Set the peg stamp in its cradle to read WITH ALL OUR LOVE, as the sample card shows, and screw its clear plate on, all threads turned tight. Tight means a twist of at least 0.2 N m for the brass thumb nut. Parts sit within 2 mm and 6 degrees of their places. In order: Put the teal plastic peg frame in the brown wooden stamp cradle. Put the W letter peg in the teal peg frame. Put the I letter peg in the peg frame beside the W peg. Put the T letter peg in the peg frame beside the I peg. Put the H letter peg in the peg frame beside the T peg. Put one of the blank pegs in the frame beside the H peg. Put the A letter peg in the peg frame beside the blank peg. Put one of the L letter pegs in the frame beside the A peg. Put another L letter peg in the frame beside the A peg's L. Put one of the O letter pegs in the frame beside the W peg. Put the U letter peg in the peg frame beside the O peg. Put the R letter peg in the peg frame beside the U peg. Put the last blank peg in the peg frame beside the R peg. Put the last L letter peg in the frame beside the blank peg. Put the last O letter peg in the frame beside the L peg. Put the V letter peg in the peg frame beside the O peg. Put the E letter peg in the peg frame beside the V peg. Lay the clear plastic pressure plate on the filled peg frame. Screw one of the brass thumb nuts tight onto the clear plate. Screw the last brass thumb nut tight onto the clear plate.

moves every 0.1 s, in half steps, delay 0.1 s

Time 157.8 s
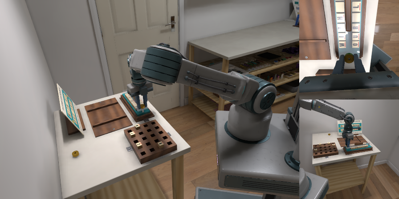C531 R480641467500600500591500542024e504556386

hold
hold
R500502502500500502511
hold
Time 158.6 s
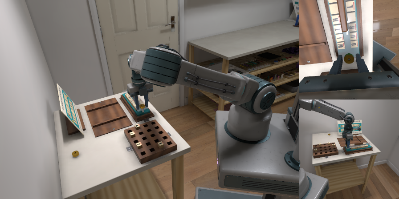C531 R480641467499600501593500538035e504557385

R500498500500418500500e510474512
R500498500500398500500
R500498500502396500500
R500500500502396500500
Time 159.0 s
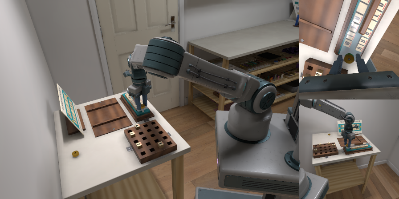C531 R480641467499600500554500584035e506552388

R502500500500396500500e514468522
R500500500500396500500
R500500500502396500500
R500498500502396500500
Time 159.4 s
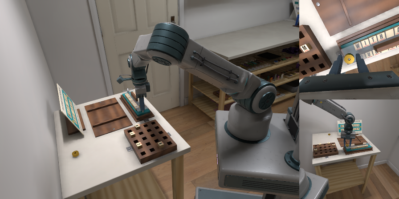C531 R480641467499600500479500598035e509545393

R500498500500396498500
R500500502500396498500e519470530
R500500502500396500500
R502500500500396500500
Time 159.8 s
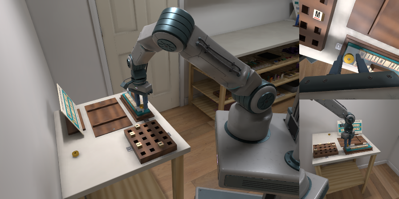C531 R480641467500600500416500554035e514537399

R502498500500396500500e521474532
R500498500500396500500
R498500498500396500500
R500500500500396500500
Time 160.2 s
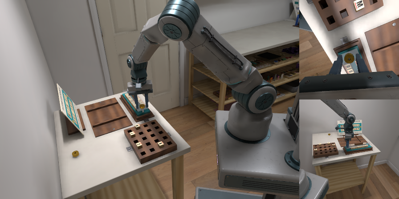C531 R480641467500600500402500479035e519531406

R500500502500396500500e519482532
R500500500500396500500
R500500500500396500500
R500498500500398500500
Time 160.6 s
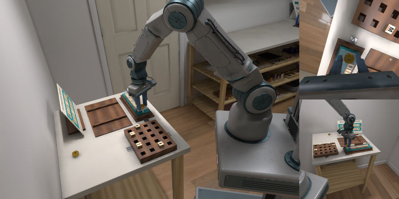C531 R480641467500600500446500416035e523527414

R500498500500398500500
R500500498500396502500e517490526
R500500500500396502500
R500500500500396500500
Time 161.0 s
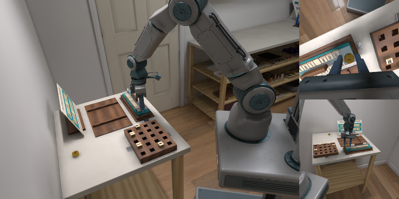C531 R480641467499600500521500402035e527524421

R500500500502396500500
R500500500502396500500
R502498500500396500500
R502500500500396500500
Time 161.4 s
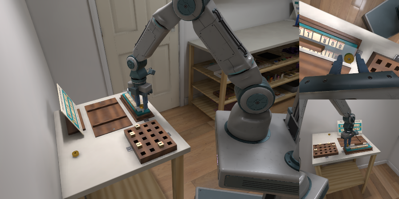C531 R480640467500600501584501446035e531522427

R500500500500396500500e510496522
R500500500500396500500
R500500500500396500500
R500500500500396502500
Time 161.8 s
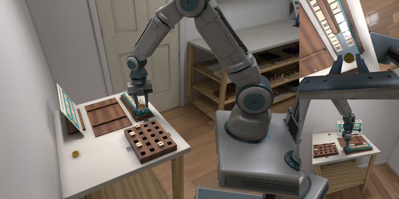C531 R480641467500600501598500521035e533521433

R500500500500404502500
R500500500500440500500
hold
hold
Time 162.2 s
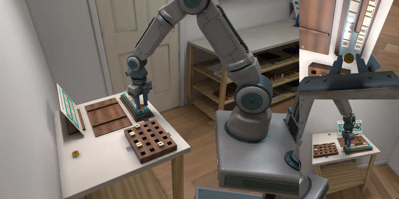C531 R480640468500600501572500570035e536521438

R500500500500500500465
hold
hold
hold
R500500500500508500500
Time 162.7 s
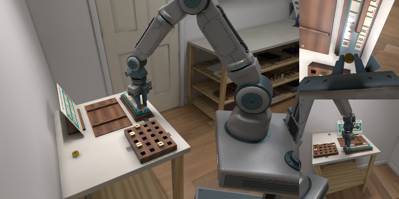C531 R480640467500600501571500570026e536521438

R500500500500546500500
R500500500500584500500e487502474
R500500500500602500500
R500502500498606500500
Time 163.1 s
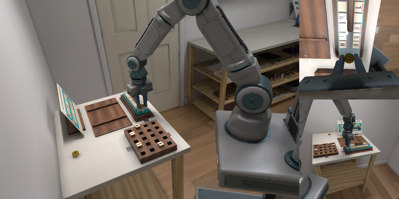C531 R480640467500600501590500543026e535521435

R500502500498606500500
R500502500500606500500e481504468
R500502500500608500500
R500502500500608500500
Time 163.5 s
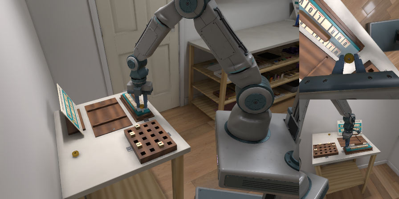C531 R480641467499600500594501466026e532522429

R502502500500606500500
R502502500500606498500
R500502500498606498500e479512466
R500502500498606500500
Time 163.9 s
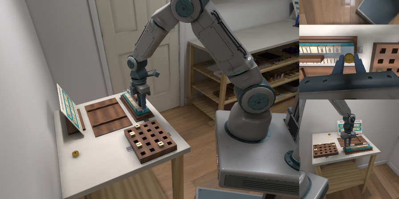C531 R480641467499600500540501408026e529523423

R500502500500606500500
R500502500500606500500
R500502500498606500500
R500502500498606500500e477518464
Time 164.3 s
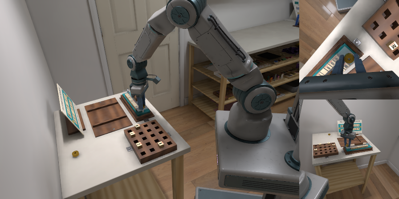C531 R480641467499600500463500407026e525525416

R500502500498606500500
R500502500498606500500
R502502500498606500500
R502502500500606500500e477526462
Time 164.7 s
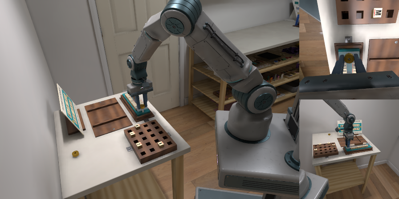C531 R480641467499600500407500462026e520529409

R500502500500606500500
R500502500500606500500
R500502500500606500500e477532466
R500502500500606500500
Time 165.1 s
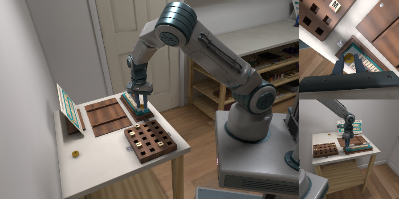C531 R480641467500600500405500531026e515535401

R500502500500606502500e477536468
R500502502500606502500
R500502502500606500500
R500502502500608500500e477540472
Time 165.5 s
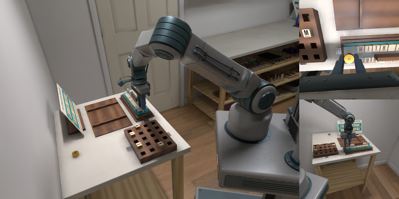C531 R480641467499600500464499593026e511542394

R500502500500608500500
R500502500500600500500
R500502500500562500500
R500502500500524500500
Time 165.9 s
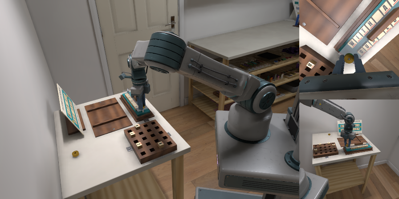C531 R480641467500600500540500591024e507550389

hold
hold
R502502500500524500500e494514494
R502502500500542500512
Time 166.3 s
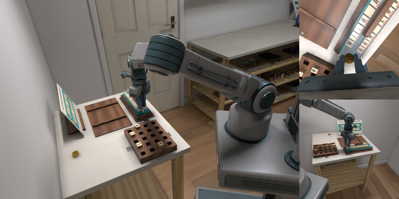C531 R480641467500600501549500587024e506551388

R502502500500534500500
R500500502
hold
R500496500
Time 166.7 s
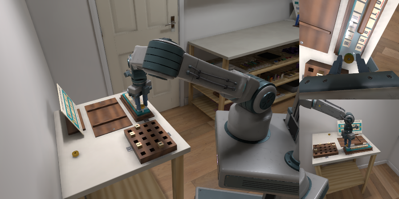C531 R480641467500600501566500575036e505553387

R496474496
R488454488500494500500
R463462467500470500500e516484482
R439482445500442500500e514492478
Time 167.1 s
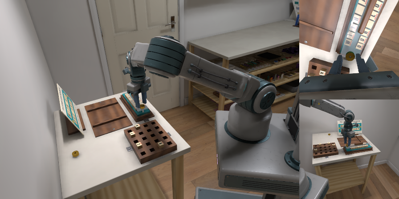C531 R479636466500600501565500576036e507551386

R427496434500418500500e514492482
R429498433500404500503e512490490
R429500435498398500500e508490496
R427500436500396500500
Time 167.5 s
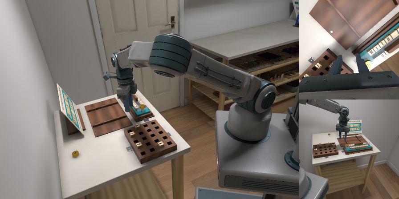C531 R464633453500600500514500599039e510549382

R427500436500396500500
R429500433498396500500
R429500433498396502500e492506508
R427500434500396502503
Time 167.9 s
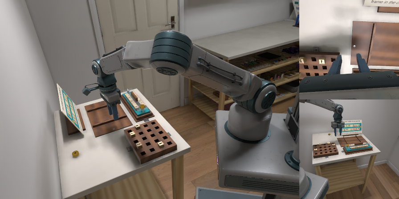C531 R448634439500600500439500580039e510548383

R427500434500398500500
R427500436500398500500
R429502437498396502500e476528516
R429502433498402502500
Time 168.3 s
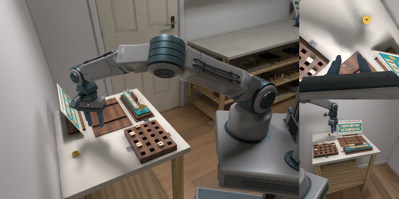C531 R432633425501600500401500514042e507551386

R425506434500434500500
R427514436500468500500
R449544453
R471568475498498502500
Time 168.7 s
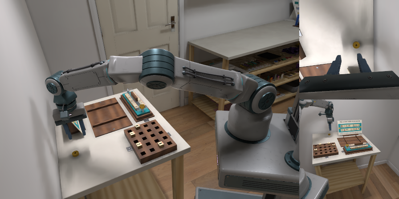C531 R416635411501600500407501463042e500562389

R490568490
R496550498
R500526500
hold
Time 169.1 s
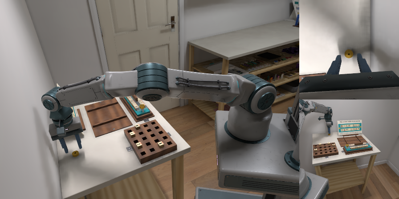C531 R412647408500600500408500462042e496571390

hold
hold
hold
R502510500500500500496
R502520500
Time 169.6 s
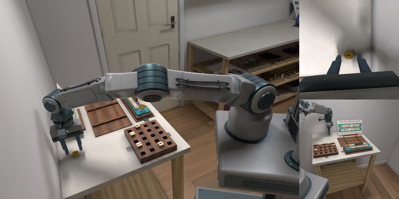C531 R412649408500600500407500462042e496571390

R502524500
R500520500
R500512500
hold
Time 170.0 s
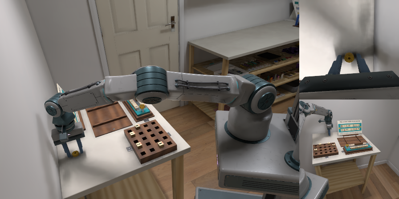C531 R412653407500600500407500462038e496573389

hold
R502500502502500500462
hold
hold
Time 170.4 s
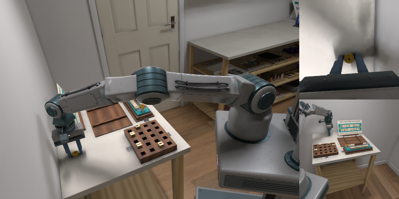C531 R412654407500600500407500462033e496573389

hold
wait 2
R500472500
R500442500
R500420500e510468502
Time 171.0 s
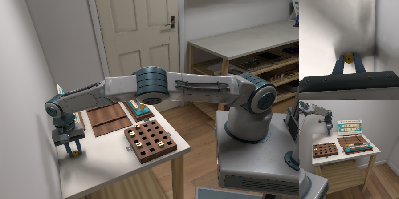C531 R412654408500600500407500462025e496572389

R502418508e510468504
R515432534e514460510
R527452565498496500500e514456518
R536474589498468500500
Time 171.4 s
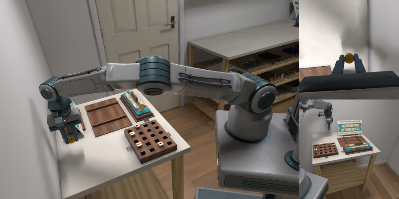C531 R413636410500600501407500462025e499564390

R538490599500436500500
R540500601502414500500
R540500601500402500500
R542498601500398500500
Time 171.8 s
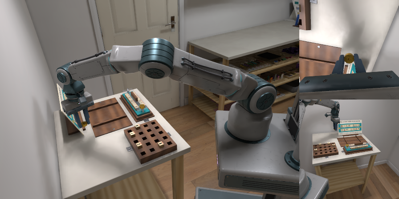C531 R422633431500600500431500428025e502555398

R542498603500396500500
R542500601500396500500e513474562
R540500601502396500500
R540500599502396500500
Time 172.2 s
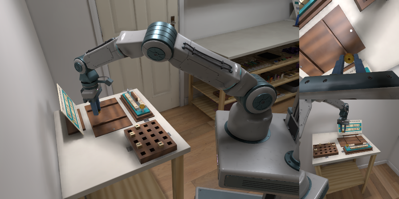C531 R431633453500600499501499400025e505547412

R540498601500396500500
R540498601500396502500
R542500601500398502500
R542500601500398500500e521498572
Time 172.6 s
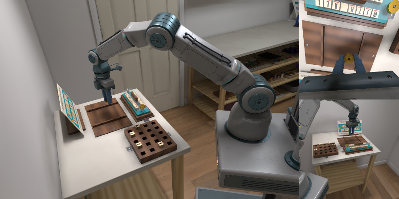C531 R440633475500600500571500429025e509543428

R540500601500396500500e519504572
R540500601500396502500e524506574
R540498601500398502500
R540500597502402502500
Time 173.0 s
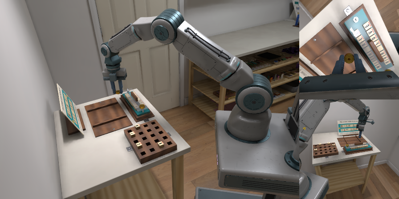C531 R449632497500600500600500499025e514544445

R536502589502412502500
R525512563500446502500
R515522536e511516538
R504516514e506508522
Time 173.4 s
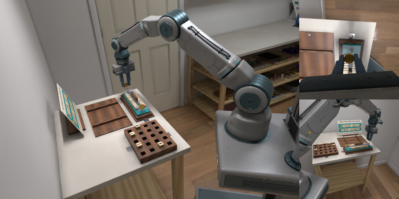C531 R457633515499600500583501555025e519547459

R502504502500500500500
R500500498
hold
hold
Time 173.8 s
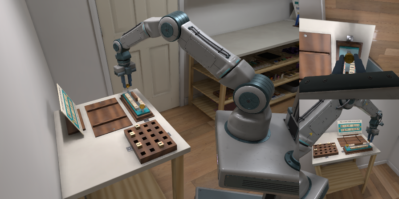C531 R458636517499600500582501557025e520548461

R500506500
R500512500
R500512500
R500510500
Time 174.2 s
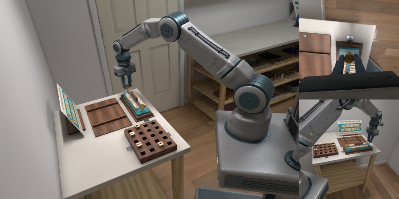C531 R458637517499600500582501557025e520548461

R500508500
R500510500
R500508500
R500506500
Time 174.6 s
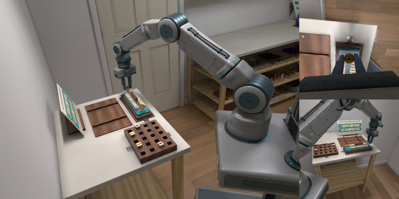C531 R458639517499600500582501557025e519549462

R500506500500498500500
hold
hold
R500504500500546500500
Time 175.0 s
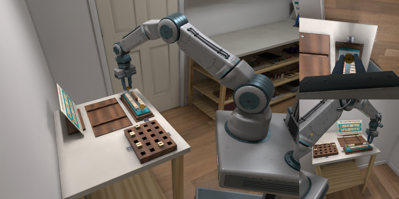C531 R458640517499600500582500557025e519549462

R500504500500594500500
R500504500498610498500
R500504500498612498500
R500504500500612500500e480508476
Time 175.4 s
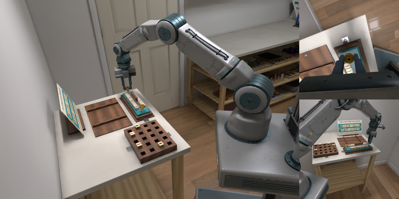C531 R458640517500600500600500507025e517550459

R500506500500612500500
R500506500500612498500
R500506500498612498500
R500506500498612500500
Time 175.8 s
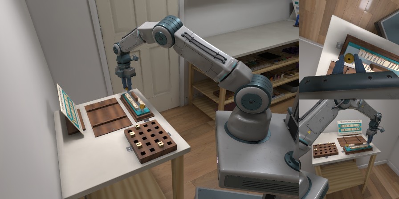C531 R458640517499600500572501431025e513551455

R500506500500612498500e478514476
R500506500498614498500
R500506500498614498500
R500506500498612500500
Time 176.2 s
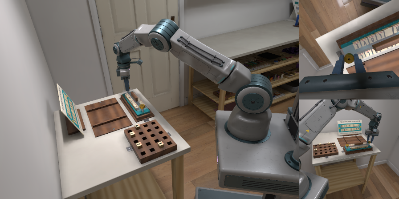C531 R458640517500600500508500400025e509554451

R500506500500604500500
R500506500500566500500e486514486
hold
hold
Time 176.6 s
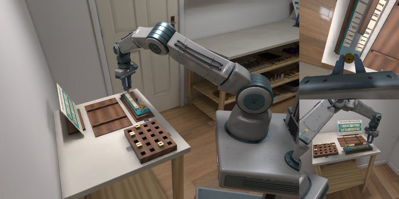C531 R458640517499600500435500424025e507556447

R500504500498502500500
hold
hold
R500506500500542500500
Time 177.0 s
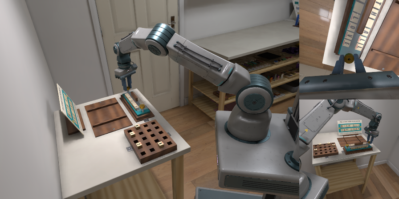C531 R458640517499600500433499426025e506556447

R500506500500584500500
R500506502498600498500
R500506502498602498500
R500506502500602500500
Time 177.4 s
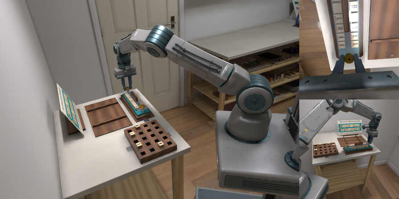C531 R458640517499600500410499457025e505558446

R500506500500602500500e484518482
R500504500498602500500
R500504500500602500500
R500504500500602500500
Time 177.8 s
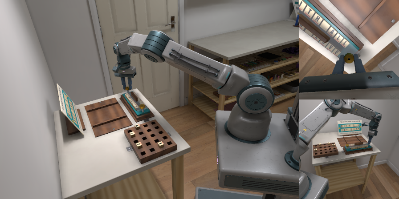C531 R458640517500600500408500540024e502561443

R500506500500602500500e488520486
R500506500500602500500
R500506500498602500500
R500506500498602500500
